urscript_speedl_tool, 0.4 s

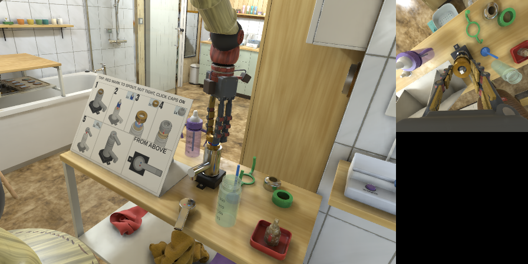R 78 330 693, 0 100 0, 48 0 -88, 46. Camera 503, 3 43 90, 100 -8 0

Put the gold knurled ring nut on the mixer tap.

speedl(in_tool([0.000, -0.001, 0.032, 0.02, 0.00, -0.13]), a=5)
rq_move(184)
